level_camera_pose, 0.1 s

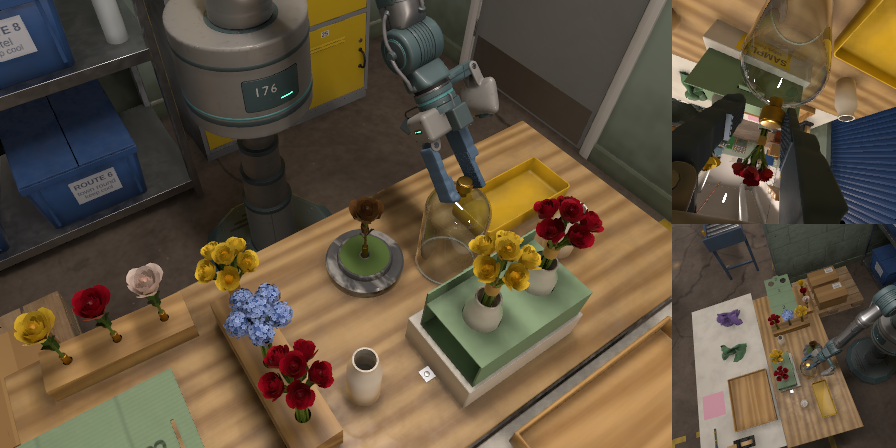R 225 656 619, 44 73 -52, 76 0 65, 48. Base. Camera 883, -1 78 63, 100 1 0
R556664405544573448576500565048 B500500500

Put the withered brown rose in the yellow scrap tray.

R555660408545573448576500565048
